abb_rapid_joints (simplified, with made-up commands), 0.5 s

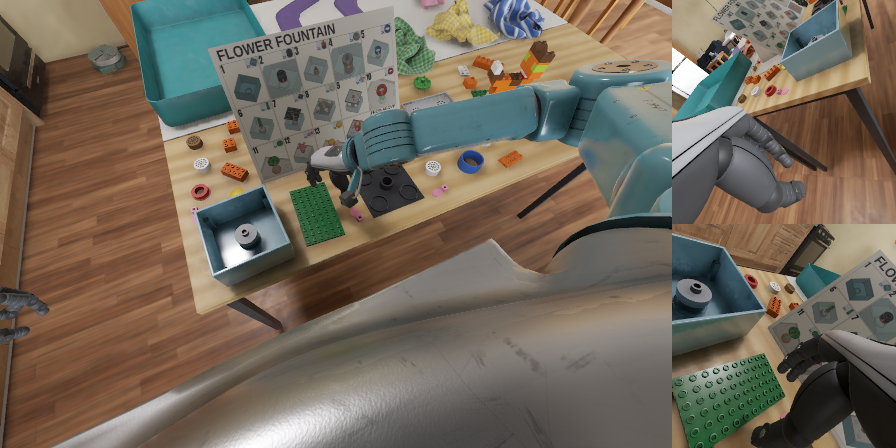R joints 68 53 -88 127 33 -63 61, 418 -148 100, -2 0 -100, 91 40 -2, 66, tips 15 7 125, 24 88 126, 7 87 125. L joints 48 91 -69 104 120 -37 -60, 381 419 103, 0 0 -100, -64 77 0, 10, tips 15 -29 124, 15 -64 126, 7 -43 74. Torso joints 336. Base. Camera 116 -26 571, 42 -19 -89, -41 -91 0
T_ROB_R: MoveAbsJ [67.9,53.0,-88.4,127.1,33.2,-62.7,60.9], v10, fine, tool0;
T_ROB_R: g_MoveTo 65.5;
T_ROB_R: Set_thumb [14.6,7.0,124.6];
T_ROB_R: Set_index [23.8,87.6,125.7];
T_ROB_R: Set_middle [6.6,87.4,125.4];
T_ROB_L: MoveAbsJ [47.6,91.1,-69.2,103.6,120.1,-37.2,-60.3], v10, fine, tool0;
T_ROB_L: g_MoveTo 9.9;
T_ROB_L: Set_thumb [14.7,-29.0,124.1];
T_ROB_L: Set_index [15.3,-64.4,125.5];
T_ROB_L: Set_middle [6.6,-43.3,74.0];
Set_torso [335.8];
Set_base [0.0,0.0,0.0];

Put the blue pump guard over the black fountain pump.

T_ROB_R: MoveAbsJ [71.0,76.2,-93.1,123.2,50.0,-37.8,32.4], v300, fine, tool0;
T_ROB_R: g_MoveTo 66.1;
T_ROB_R: Set_thumb [14.7,6.5,124.6];
T_ROB_R: Set_index [23.7,87.9,125.7];
T_ROB_R: Set_middle [6.6,87.7,125.4];
T_ROB_L: MoveAbsJ [47.6,91.1,-69.1,103.6,120.0,-37.3,-60.2], v10, fine, tool0;
T_ROB_L: g_MoveTo 10.5;
T_ROB_L: Set_thumb [14.8,-28.9,124.1];
T_ROB_L: Set_index [15.8,-64.6,125.6];
T_ROB_L: Set_middle [6.6,-43.5,73.6];
Set_base [0.0,-0.1,0.0];
